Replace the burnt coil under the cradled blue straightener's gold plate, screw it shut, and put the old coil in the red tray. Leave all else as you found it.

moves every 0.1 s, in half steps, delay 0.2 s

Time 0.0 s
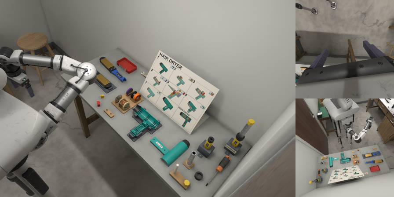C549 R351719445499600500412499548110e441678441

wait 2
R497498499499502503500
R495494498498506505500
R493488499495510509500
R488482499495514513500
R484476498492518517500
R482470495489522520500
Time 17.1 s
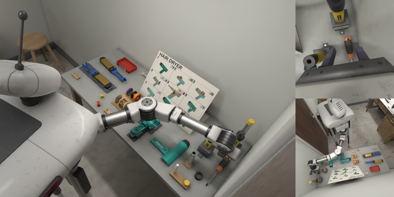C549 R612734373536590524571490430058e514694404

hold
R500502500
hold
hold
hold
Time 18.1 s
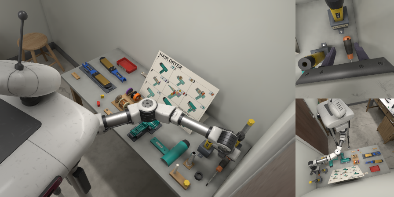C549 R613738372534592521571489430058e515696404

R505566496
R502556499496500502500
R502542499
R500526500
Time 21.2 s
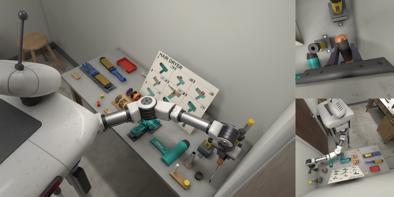C549 R605725367529594515571489430036e514692404

R399460528497482503500e451462577
R387480542495476504500e437446585
R379496554495472504500e427454592
R377502557496470506500e425470586
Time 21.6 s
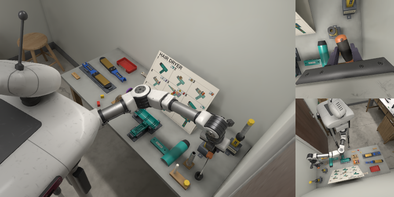C549 R587714370527595517576489436036e508685414

R376506560496468506500e419466578
R377510564498466505500e411468575
R380514569497464503500e410484573
R384520574497462503500
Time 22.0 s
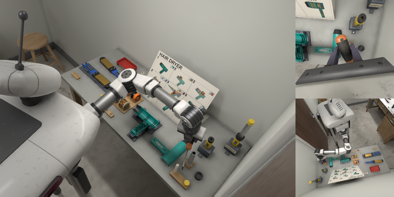C549 R562714380522596519588490454036e492677432

R386522577498460505500
R386522577498460505500
R386522577499462503500
R386524577501462502500e372478542
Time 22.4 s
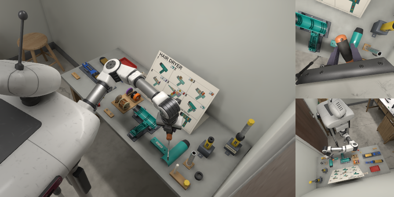C549 R539717394514596523597491478036e474675445

R386524577501462502500
R386522577501460502500
R386522577501460502500
R386522577503462501500e366518514
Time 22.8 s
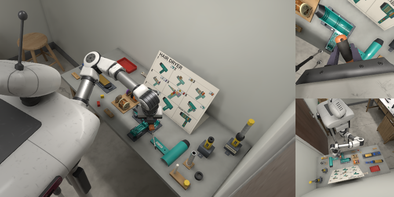C549 R516722409507596526600491503036e449672454

R387520577504462500500e355498495
R392522577504464500500e351490479
R398522576504468500500
R409522576503474501500
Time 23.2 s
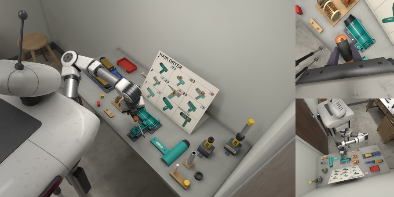C549 R494726424500596530595491529036e422674456

R423524572503480501500
R433522567503484501500
R450516551502490499500e429508468
R467510534502494499500e450482467
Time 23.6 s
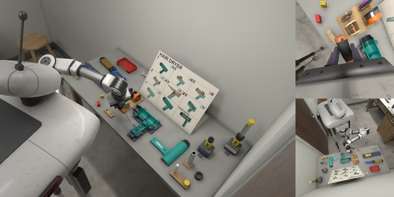C549 R476731438495595531589491544036e396677451

R486504517e477474477
R496502506e494488492
hold
hold
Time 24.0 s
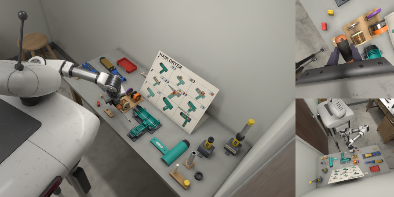C549 R470733444494595532587490548036e386676445

hold
B500502500
B501505500
B503510500
B505515500
B506521500
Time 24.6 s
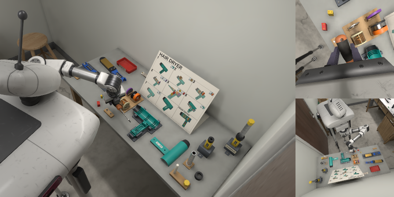C549 R469733445494595532587490548036e385676445

B507526500
B509531500
B510535500
B511538500
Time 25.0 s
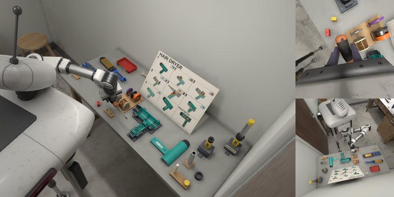C549 R464733450493595532587490548036e380676451

B512541499
B513543499
B514545500
B514546500
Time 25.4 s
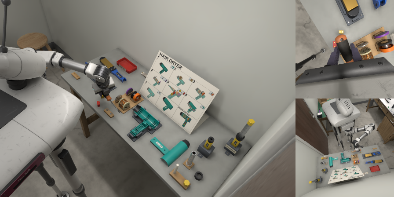C549 R453733461494595532587490548036e369676462

B514547500
B513547499
B513546500
B513544500
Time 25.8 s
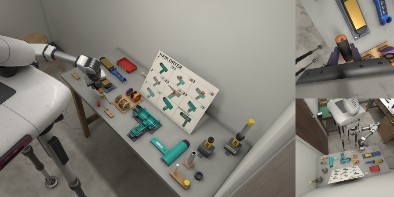C549 R440733475494595532587490547036e356676475

B512542500
B511539500
B510536500
B510532500
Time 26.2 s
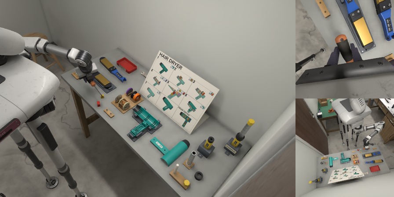C549 R427733488494595532587490547036e342676488

B509528499
B507523500
B505517500
B503512500
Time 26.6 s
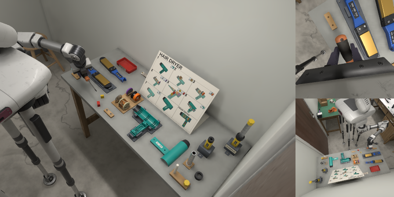C549 R417733498494595532588490547036e333676498

B502507500
hold
hold
hold
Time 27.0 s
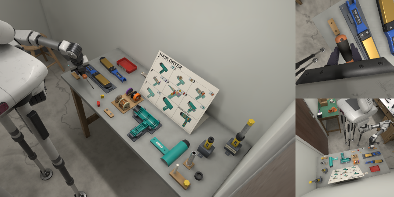C549 R413733502494595532588490547036e329676502

hold
hold
R502510499
R505522496
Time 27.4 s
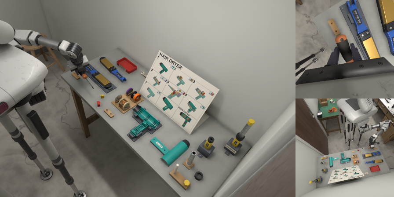C549 R413733502494595532587490547036e329676502

R510544493503500501500
R514560492
R514572492503500501500
R510572493501500502500
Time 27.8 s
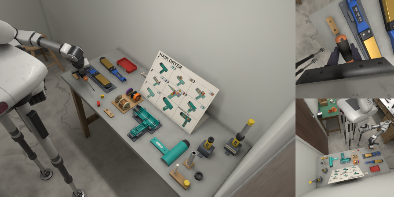C549 R414739501493594533587490547036e330676504

R506560495
R503546497
R500528500
R500516500500500500511
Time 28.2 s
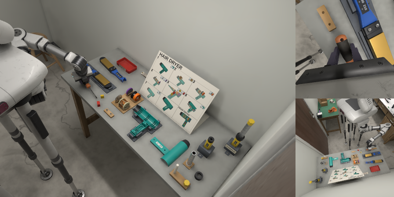C549 R416752500492594533588491547036e336680508

hold
hold
hold
R497502499
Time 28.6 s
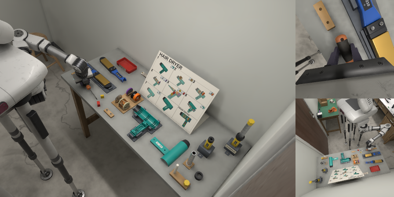C549 R416755500492594534588490547040e337682509

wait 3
R497488499
R497474499498502501500
R498456501496514500500
R500450500488532503500
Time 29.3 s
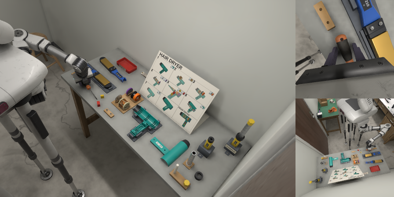C549 R416753500492594533588491547047e337682509

R500458500481558506500e450514481
R500474500475582507500e448540482
R499486503470598502500e441562480
R499490503471606498500e445570481
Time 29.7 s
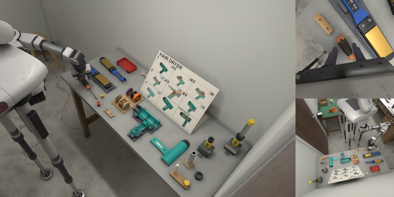C549 R416745500498597526598496522047e331681506

R498492501474610492500e454574481
R498492501479610487500e467580486
R498490501484610479500
R498490501486608473500
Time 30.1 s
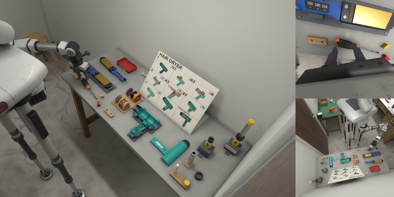C549 R416743500512599503588491453047e320694502

R500488500490608467500
R500488500492606462500
R498488501496604456500
R498488501500600450500
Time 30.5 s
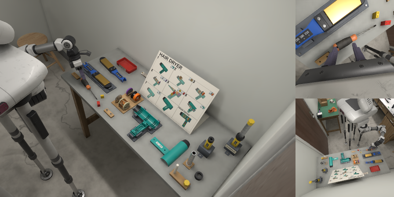C549 R416740500525595480529473408047e316711499

R498488501503596444500e507568486
R498488501504592439500e510560487
R496492502505582443500e504538489
R498498501506568449500e506532493
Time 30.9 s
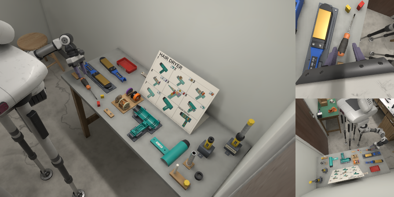C549 R415738500537583459456476413047e318727497

R500506500504544465500
R500510500502522479500
R500508500501508493500
R500506500
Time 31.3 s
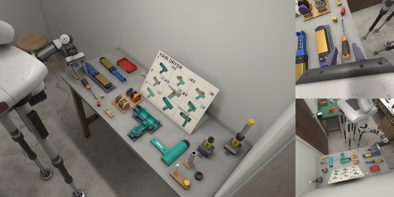C549 R415738501542573445421498438047e319734495

hold
R500502500500500500500
hold
hold
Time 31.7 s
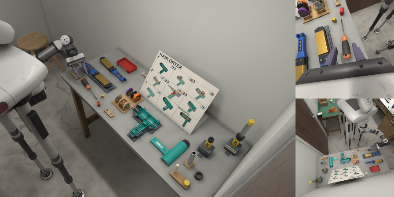C549 R415739501542572445420500440047e320736494

R500510500
R501524502
R499542503500502500500e492510488
R500556504e484494488
R500558504e484496488
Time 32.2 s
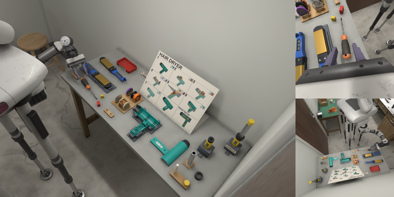C549 R415742501542572445420500440047e319737494

R499550503
R501532502
R500518500
hold
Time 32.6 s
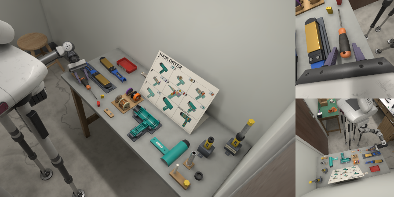C549 R415752501541572444420500440047e317738491

hold
hold
R500500500500502500495
hold
hold
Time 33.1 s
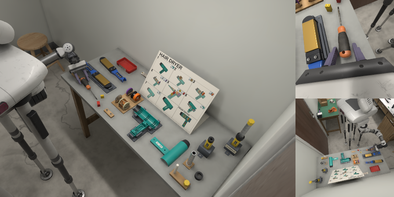C549 R415754501541572444420500440047e317739490

hold
hold
R500500500500500500495
hold
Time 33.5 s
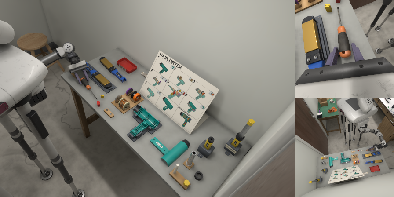C549 R415754501541572444419500441042e317739491

R500500500500500500495
hold
R500500500500500500495
hold
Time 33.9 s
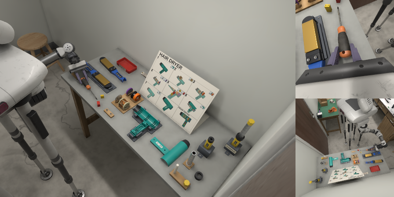C549 R415754501541572444419500441033e317739491

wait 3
R500484500499498503500
R500464500497494508500
R500430496490484526500
R499406494483472545500
R500398491477458567500
R501402488478448582500
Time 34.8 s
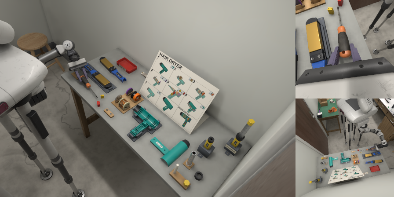C549 R415747501538573444423492437033e317733494

R501406488481440590500
R501406487486438592500e547324523
R501406488493436593500e557320505
R501406488500436594500
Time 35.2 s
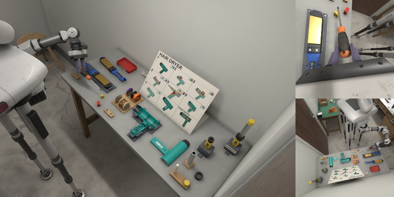C549 R415727499517579442463450422033e323703504

R501416488508436593500e570360484
R500428489514436590500e568406491
R500450491521440587500e564448502
R501470493525444581500e561470508
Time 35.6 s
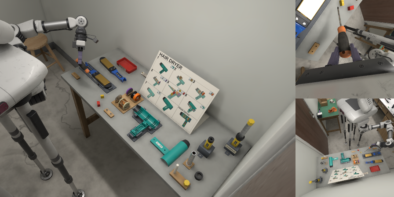C549 R415709497490581442534448422033e336669504

R501488493521456563500e546480506
R500496496517470543500
R499500498510486522500
hold
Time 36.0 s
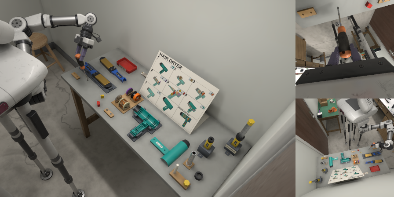C549 R415702495468577445579490440033e347661504

hold
hold
R500520500e495526513
R500540500e494548525
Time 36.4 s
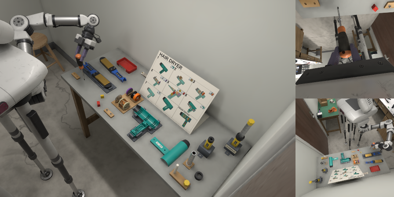C549 R415702495464576446583500444033e350659504

R500556500e494550525
R500556500
R500542500
R500526500
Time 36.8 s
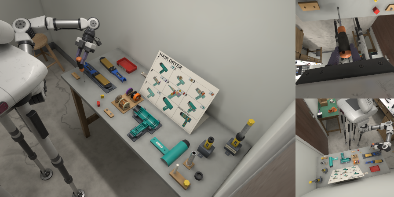C549 R415708495464576446583500444033e349665507

R501512502508498494500
R502514504518498487500
R503514507530500480500
R505516511539500474500
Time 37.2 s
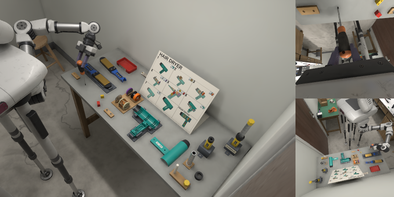C549 R415713495464577447583500444033e348668508

R505516511544500472500
R505516511543500470500e444504477
R505514511543500470500e445526485
R505514511542500470505e447526484
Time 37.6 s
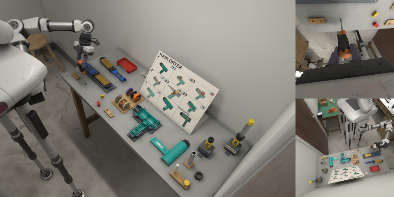C549 R416714496478591466583500445033e340664503

R506512508535500476500e456512480
R505508506527500481500e468502482
R502492504517500490500e481496487
R501476502
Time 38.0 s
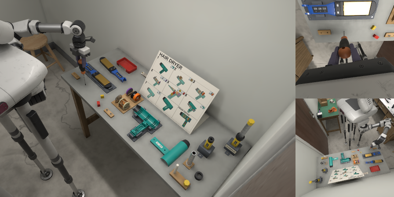C549 R417715498495600493583500445032e331667500

R500470500
R500478500500500500505
R500490500
hold
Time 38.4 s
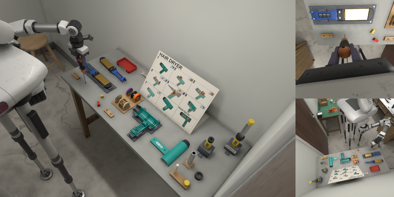C549 R417711499500600500583500445031e329666498

hold
hold
R500492500500514500490
R500482500500530500500
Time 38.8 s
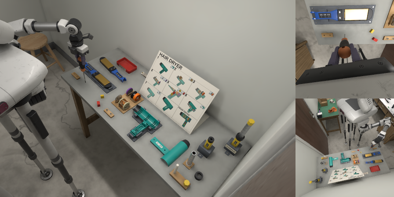C549 R417710499500600500583500445031e329665498

R502468504500558500500
R504462509500582500500
R510466517498600501500e528536533
R515474524498606501500e528518523
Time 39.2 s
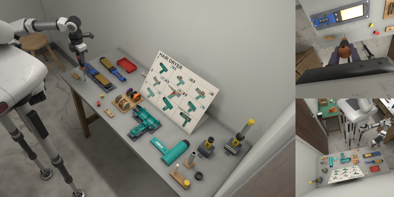C549 R418706499500600500565500424031e330667499

R520480530500608500500e524494509
R519484533502608499500e521494508
R520486535502610499500e525496511
R521490537500610500500e524496509
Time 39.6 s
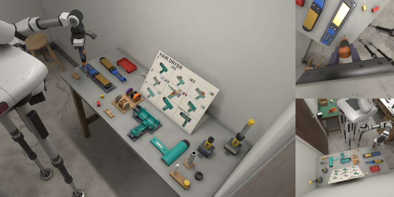C549 R421701504500600500498500400031e335671504

R523488536501610502500e526496510
R522488534500608500500e525492506
R521488532500608500500e524498509
R518492529500608500500e520494504
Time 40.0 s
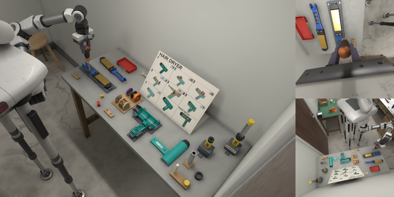C549 R425698511500600500430500428031e340670506

R514498522502606499500e513500505
R508504514502598499500e504498500
R502506505500574500500e502506504
R501506502501550502500
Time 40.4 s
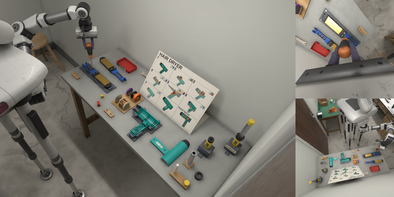C549 R428697517500600500400500493031e344669507

R500506500500524500500
R500504500500510500500
R500502500
hold
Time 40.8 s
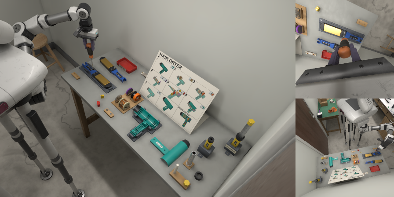C549 R428699517500600500403500523031e344671508

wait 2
R499524498
R501544497
R502546499
R502528499
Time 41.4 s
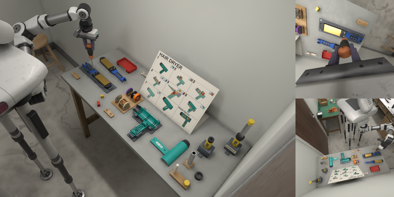C549 R428700517500600500403500524031e344672509

R500518500e494496496
R500516500500492500500e491484491
R500516500500452500500
R500516500500410500500
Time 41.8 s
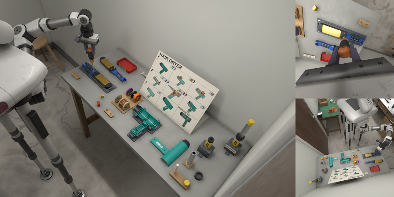C549 R428706517500600500403500524031e343675509

R501516502498384501500
R501516502498376501500e492468482
R498516501497374499500e496494495
R500516500500376500500e496504500
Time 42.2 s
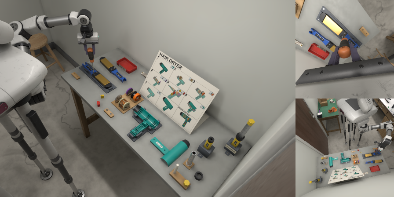C549 R428706517500600501403500474031e341667505

R500516500500376500500e498504501
R500514500498376501500e498504501
R500514500497374499500e497500499
R500514500497374499500e499506503
